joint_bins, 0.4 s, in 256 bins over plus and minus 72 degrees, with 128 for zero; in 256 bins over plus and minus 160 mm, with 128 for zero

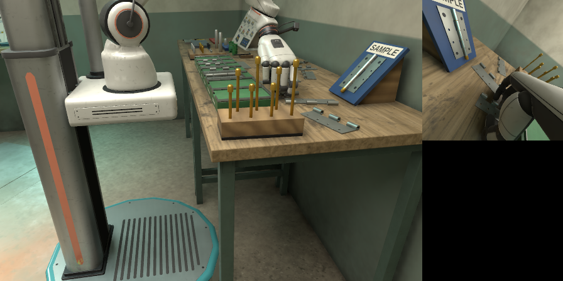R joints -17 23 118 -64 69 118, 541 7 817, 2 -3 -100, 3 -100 3, 26, tips 23 34 154, 24 100 156, 9 62 106, -14 57 94, -30 56 84. Torso joints 471. Base. Camera 165 -906 1118, 13 89 -43, 99 -16 -2

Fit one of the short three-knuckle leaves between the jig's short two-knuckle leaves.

128 128 128 128 128 127 36 128 134 128 129 125 129 128 128 128 128 128 128 128 128 128 128 128 128 128
